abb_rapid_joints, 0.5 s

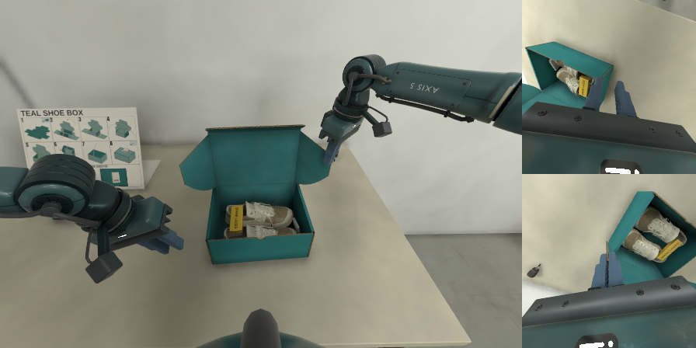R joints 104 33 -102 76 -75 82 -5, 564 -175 249, 6 11 -99, -72 69 3, 2. L joints 110 68 -114 138 -93 58 75, 349 175 195, 20 -33 -92, -7 93 -35, 22. Torso joints 422. Base. Head 0 39. Camera 115 0 561, 78 0 -63, 0 -100 0
T_ROB_R: MoveAbsJ [103.5,33.0,-101.5,75.7,-75.4,82.2,-5.1], vmax, fine, tool0;
T_ROB_R: g_MoveTo 2.2;
T_ROB_L: MoveAbsJ [110.2,68.2,-114.5,137.5,-92.9,58.4,75.0], vmax, fine, tool0;
T_ROB_L: g_MoveTo 22.0;
Set_torso [422.1];
Set_base [0.0,0.0,0.0];
Set_head [-0.1,38.9];

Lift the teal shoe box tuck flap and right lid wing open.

T_ROB_R: MoveAbsJ [102.1,33.0,-100.0,71.7,-74.4,82.9,-17.2], vmax, fine, tool0;
T_ROB_R: g_MoveTo 0.3;
